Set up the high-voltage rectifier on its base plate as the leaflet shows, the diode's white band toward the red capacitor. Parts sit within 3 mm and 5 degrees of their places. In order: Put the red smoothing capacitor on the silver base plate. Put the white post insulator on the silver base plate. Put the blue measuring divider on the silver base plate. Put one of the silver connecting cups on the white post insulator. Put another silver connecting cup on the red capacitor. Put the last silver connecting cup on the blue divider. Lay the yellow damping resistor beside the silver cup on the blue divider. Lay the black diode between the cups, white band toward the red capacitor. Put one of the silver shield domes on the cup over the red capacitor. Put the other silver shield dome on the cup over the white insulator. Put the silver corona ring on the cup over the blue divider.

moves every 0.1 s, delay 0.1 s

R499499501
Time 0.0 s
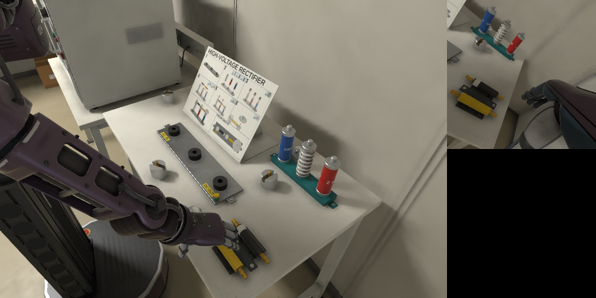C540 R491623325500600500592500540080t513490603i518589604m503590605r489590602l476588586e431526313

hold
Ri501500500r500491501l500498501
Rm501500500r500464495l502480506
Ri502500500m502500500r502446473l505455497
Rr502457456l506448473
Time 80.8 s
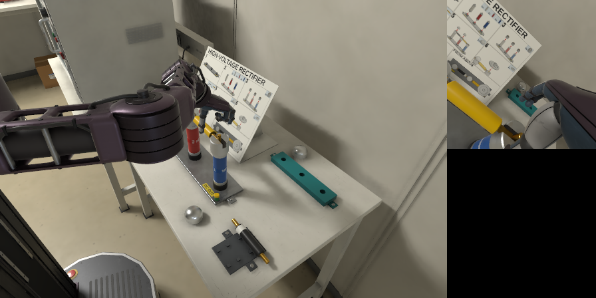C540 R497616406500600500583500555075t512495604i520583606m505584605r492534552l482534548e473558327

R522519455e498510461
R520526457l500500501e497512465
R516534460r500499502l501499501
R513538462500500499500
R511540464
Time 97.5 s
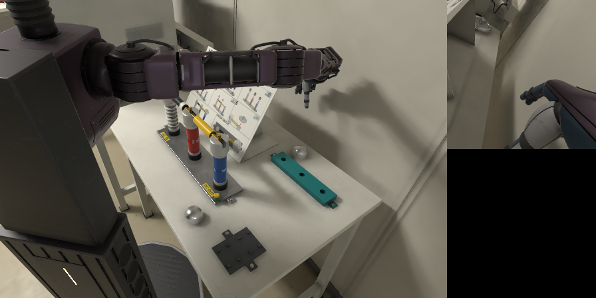C540 R571634467500600499501501600080t513491604i520587605m506587605r492534555l482533551e531567398

R512539481501520500500
R505540482501520500500
R499541483500520499500
R491539486500519499500
R486535490500517500500
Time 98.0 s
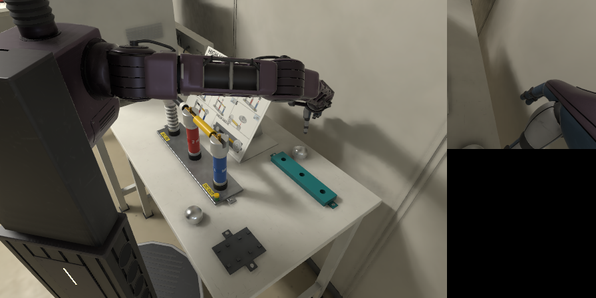C540 R573653459501600500533500595080t513491604i520587605m506587605r492534555l482533551e531573394

R484527494501513500500
R487517497501509500500
R492508499500505500500
R495502499
hold
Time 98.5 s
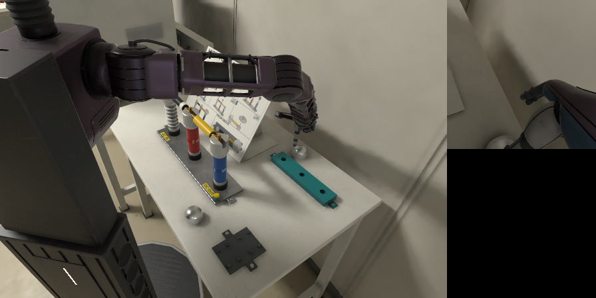C540 R568661457500600500546500589080t513491604i520587605m506587605r492534555l482533551e531572396

hold
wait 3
R498498501
hold
hold
hold
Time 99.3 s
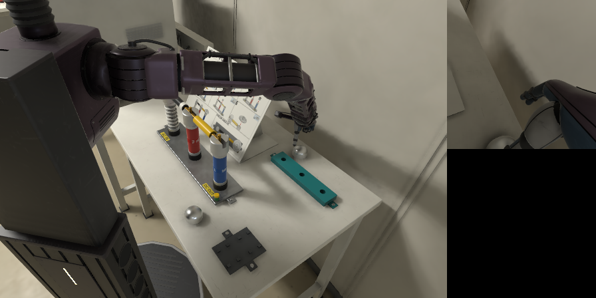C540 R568661458500600500546500589080t513491604i520587605m506587605r492534555l482533551e531572397

R499499490
R501500481
R502500476
R503500480
R501500489
hold
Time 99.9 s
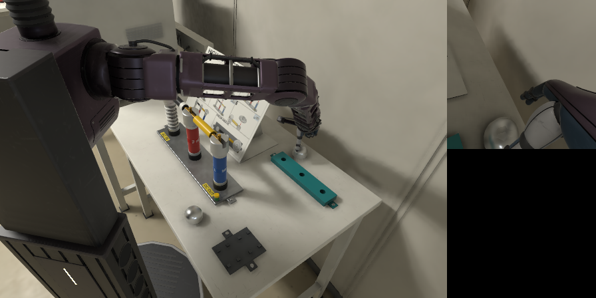C540 R570662449500600500546500589080t513491604i520587605m506587605r492534555l482533551e532572389

R498499500
hold
hold
R498507499t500511501i500488500m500488500
R498515499
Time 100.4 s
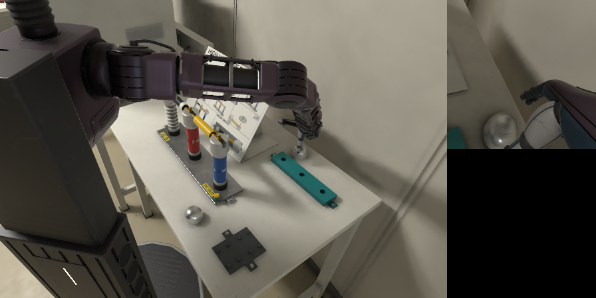C540 R570663449500600500546500589079t513493604i520584606m506585605r492534555l482533551e532573389

R498521500t500513500i500490499m500488500
R498522500t500510500i500490500m500488500
R498516499t500512500i500489500m500488500
R498509499t500506500i500494500m500495500
Rt500502500i500501500m499500500l500500499
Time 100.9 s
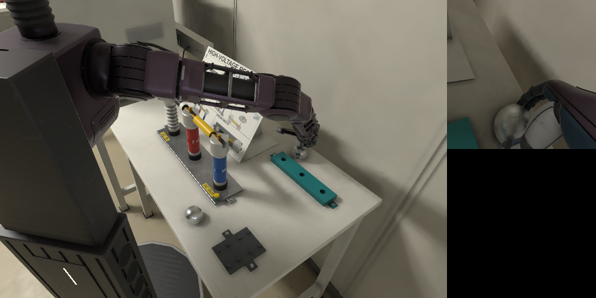C540 R570672448500600500546500589049t513507605i520569605m506568605r492534555l482533551e529582390

R498501500499500500500t500507500i500499500m500498500r500500499
Rt501511499i499495500m500495499r500500498l500500498
Rt501512499i499493500m500494499r500500497l501500498
Rt501513499m500493499l501500498
Ri499493499r500500498l501500498
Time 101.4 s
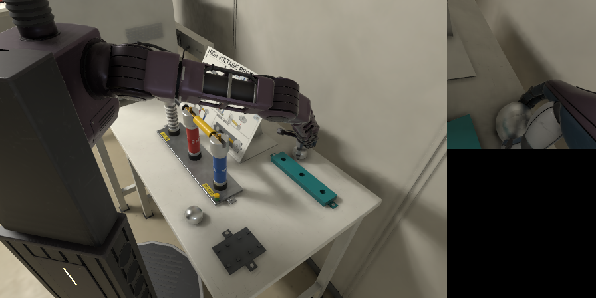C540 R570672448500600500546500589047t513508605i520569606m505568605r492533552l483533548e529582390

Rr500500498l500500498
Rr500500498l500500498
R498498500
R497489499500499500500r500500498l500500498
R496479498500498500500
R493465492500496499500
R489456486500494500500t501513499r499501499l500501499
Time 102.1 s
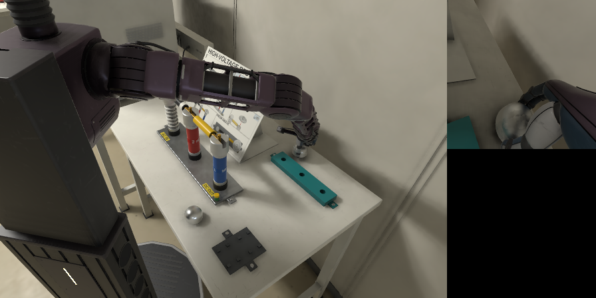C540 R569667448500600499544501590047t513508605i520569605m505568605r492533549l482533545e531575387

R485451481500493501500
R484449480500492501500
R484447480500492500500
R484447481500492500500r500501499l500501499
R484446481500492500500
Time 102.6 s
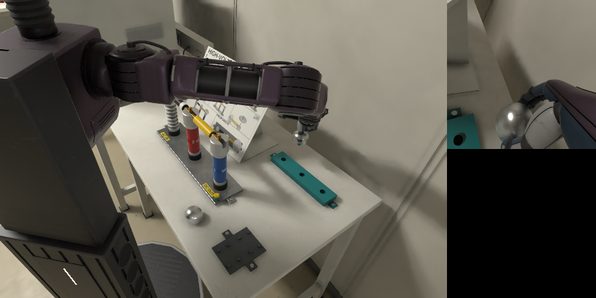C540 R562641438500600500531500595047t513508605i520569605m505568605r491534548l482534544e531564363

R486447481500491500500
R487447481500491501500
R488448481500491501500
R489449483500492500500
R490452486499493500500
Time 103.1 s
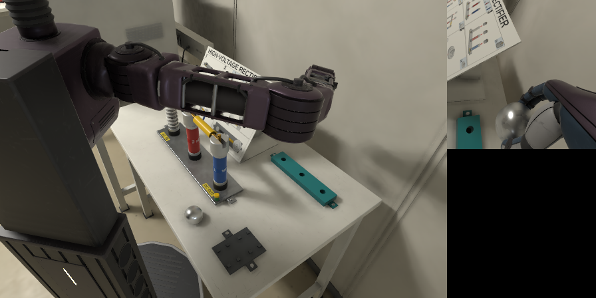C540 R557618429500600500518500598047t513508605i520569605m505568605r492535547l482535543e524562346

R492462492499494501500
R494474499500495501500
R494491509500496500500
R492505518500496500500
R483513525
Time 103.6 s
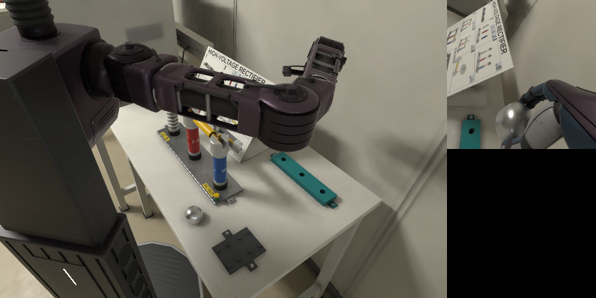C540 R554605428500600500510500600047t513508605i520569605m505568605r492535547l482535543e524561346

R476514527500498500500
R473509522
R477502514500499500500
R486499507
hold
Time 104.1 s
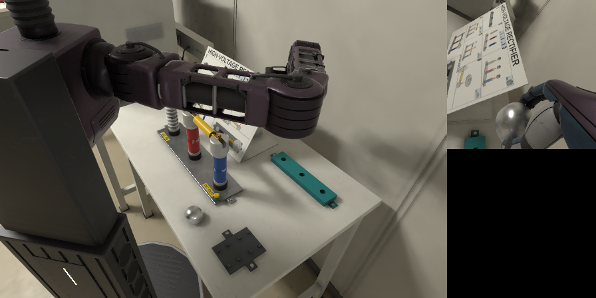C540 R543610438500600500507500600047t513508605i520569605m505568605r492535547l482535543e527561351

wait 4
R499499501
hold
Rt499513499r500501499
hold
hold
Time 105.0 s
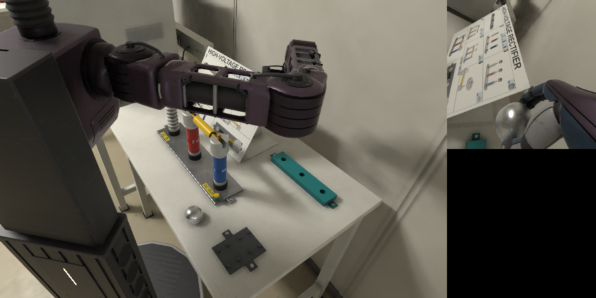C540 R543610439500600500507500600047t512508605i520569605m505568605r492536547l482535543e527561351

B501502499
B502510496
B504520491
R496498501 B506531486
B508541481
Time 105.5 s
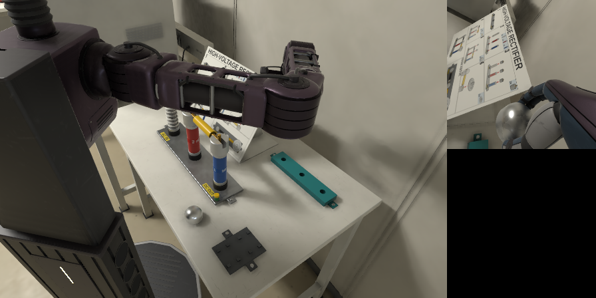C540 R538610438500600500509500600047t512508605i520569605m505568606r492536547l482535543e519561351

Rt502513499m500494498 B510550477
B512556474
B514561472
B515565470
B515567469
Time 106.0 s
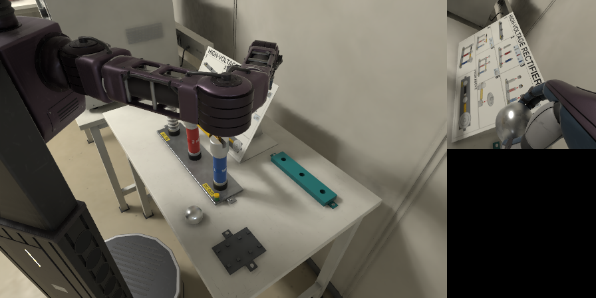C540 R518610438500600500518500598047t513508605i520569605m505568605r492536547l482535543e488561354

B514566469
B514564470
B513562471
B512556474
B510549478
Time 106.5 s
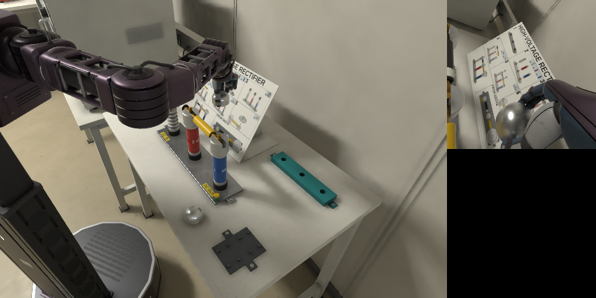C540 R493610441500600500528500596047t513508605i520569605m505568605r492536547l482535543e455561360

B509541482
B507531486
B505522490
B502510495
Rt499513499
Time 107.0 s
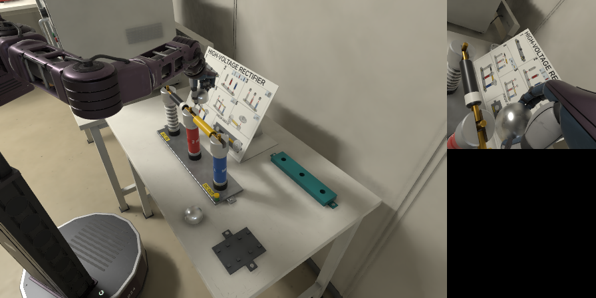C540 R480610444500600500534500594047t513508605i520569605m505568605r492536547l482535543e440561364

hold
hold
hold
R486500503500496500500
R477503503500491499500
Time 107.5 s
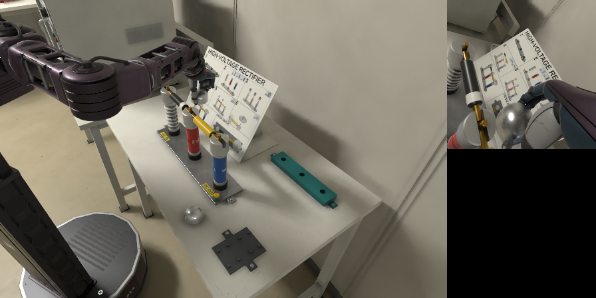C540 R479610444500600500532500595047t512508605i520569605m505568605r492536547l482535543e440561364

R474506502500490499500
R478507502500491500500
R486505502t502513499m500494499
R494502501
hold
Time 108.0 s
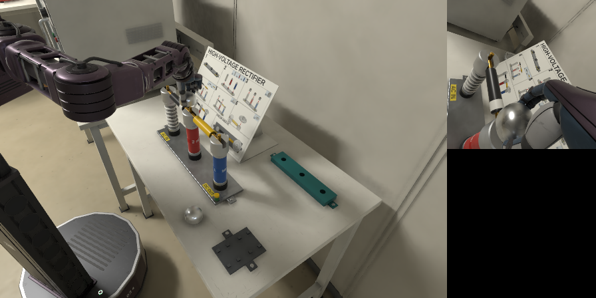C540 R470613444500600500521500598047t513508605i520569605m505568605r492536547l482535543e439560362

hold
hold
R503501499
R507503498
R506505498
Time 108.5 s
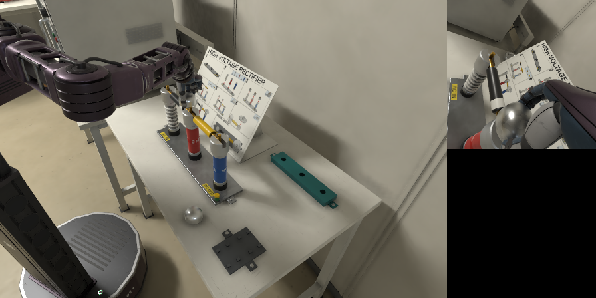C540 R472614444500600500521500598047t513508605i520569605m505568605r492536547l482535543e439560362

R502505500
R499505501
R499505501
R499508500
R499510500
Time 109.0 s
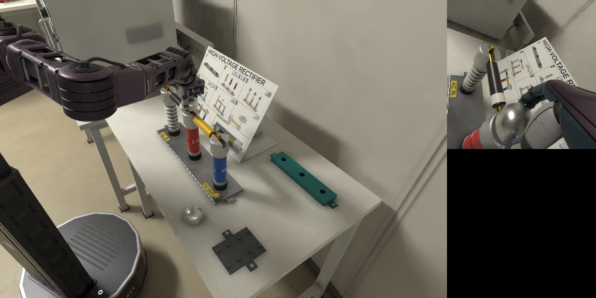C540 R473617443500600500521500598047t513508605i520569605m505568605r492536547l482535543e439560363

R499507501
R499503501
hold
hold
hold
R499501501t500507500i500497500m500497500
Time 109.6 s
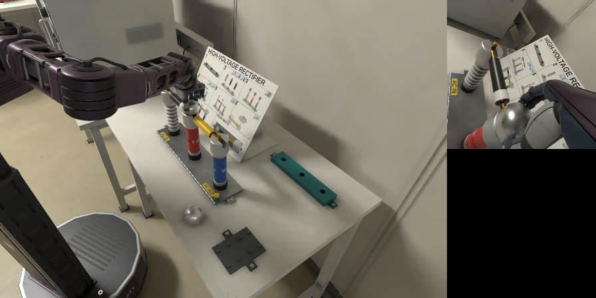C540 R473620443500600500521500598047t513508605i520569605m505568605r492536547l482535543e440560363

R499500501t500501500i500499500m500499500
R499491501t500498500i500502500m500502500
R499478500t500496500i500504500m500504500
R498470496t500490500i500511500m500512500r500500501l500500501
R498469490t500484499i500515500m500518500r500498505l500500503e491502489
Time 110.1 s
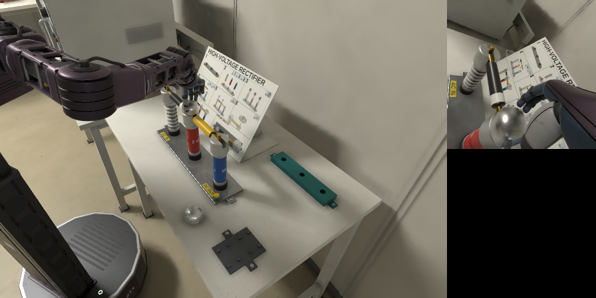C540 R473611442500600500521500598064t513500605i520577605m505576605r492536547l482535543e438560362

R498475478t500488499i500511500r500499504l500499503e485503485
R498483466l501498504e478503478
R498495455i500503500r500500502l500499503e473502474
R498506451e469506475
R500517451r500500502
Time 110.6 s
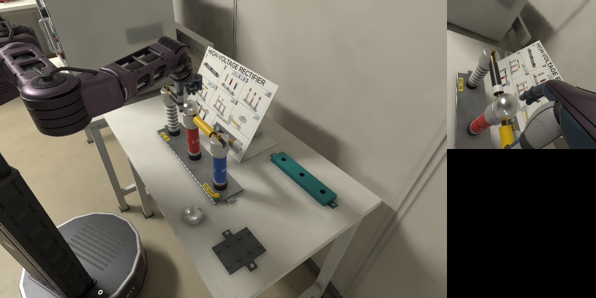C540 R472607425500600500521500598080t513491604i520587605m505588605r492534552l482534548e427562351

R501526454499499500500r500500502l500500501
R502533457
R503537461r500500502
R503541465l501500501
R504543468l501499501
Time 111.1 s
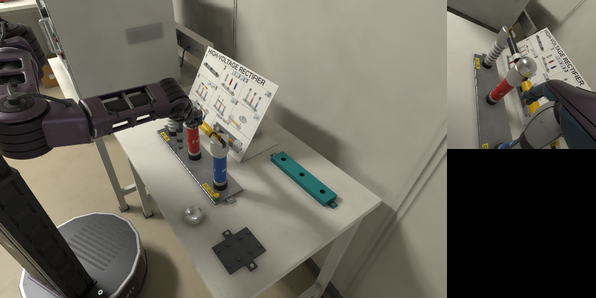C540 R473623403500600500520500598080t513491604i520587605m505588605r492534555l482534549e416567345

R504545470
R504546471
R504546473
R504546473
R503544474
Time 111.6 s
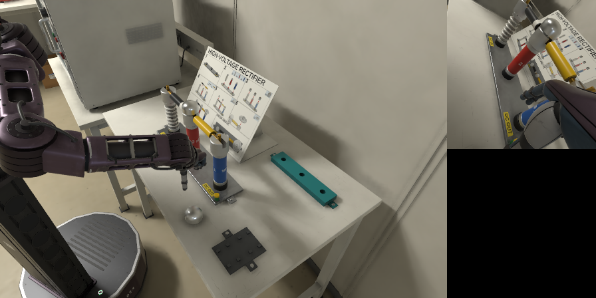C540 R476649387500600500520500598080t513491604i520587605m505588605r492534555l482533550e415579346

R503541475
R502532480
R501521487
R500510493499499500500
R500503498
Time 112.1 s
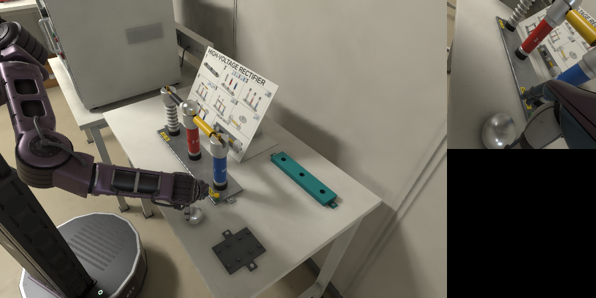C540 R477661379500600500520500598080t513491604i520587605m505588605r492534555l482533550e416588350

hold
hold
hold
R499508502t500514501i500487501m500488500
R499517503
R499523503t500512500i500489500m500488500
